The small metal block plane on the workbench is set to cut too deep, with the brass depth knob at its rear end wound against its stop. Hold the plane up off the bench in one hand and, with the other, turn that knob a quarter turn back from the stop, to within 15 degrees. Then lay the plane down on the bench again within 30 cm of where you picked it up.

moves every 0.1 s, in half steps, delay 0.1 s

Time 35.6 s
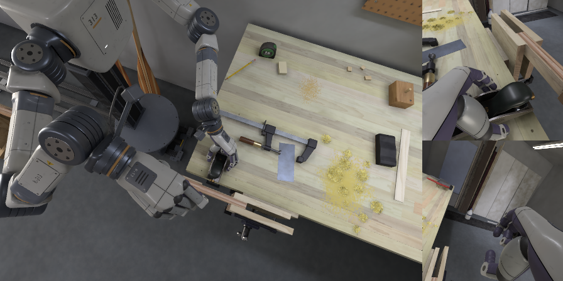C573 R494611259551585486566451443014t517527606i517567608m506543574r490540566l478539559e392636259 L511711294479585451407498536065t515494624i524414626m506414626r490459561l478461556e494666410

L506476516501500502500r500501504l501500502e522472514
L511460524t500501500e529462522
L514444532r500500501l500500502e531462532
L516428538e531462539
L517420539e530462540
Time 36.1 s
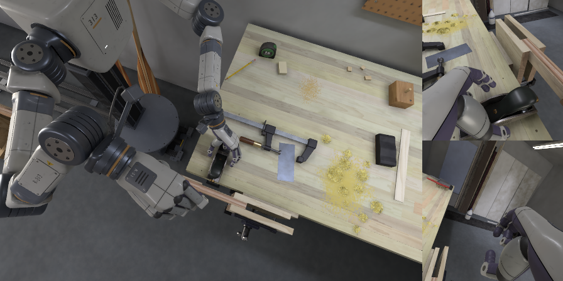C573 R494611259551585486566451443014t517527606i517567608m506543574r490540566l478539559e392636259 L513700300478585452407497536073t515497624i524409626m506409626r490460566l478461559e500658416

L515426536e526462535
L512438528
L509454520
L506468513
L503486508
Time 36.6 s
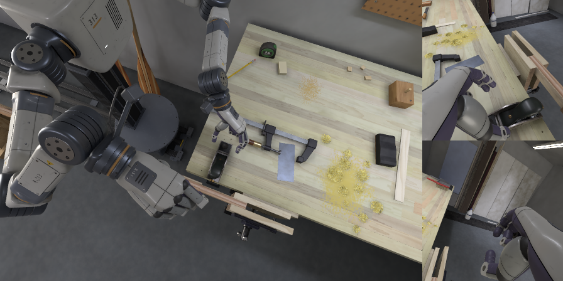C573 R494611259551585486566451443014t517527606i517567608m506543574r490540566l478539559e392636259 L516686307478585452407497536073t515497624i524409626m506409626r490460566l478461559e505651423

hold
hold
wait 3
L502502499
hold
L502502499
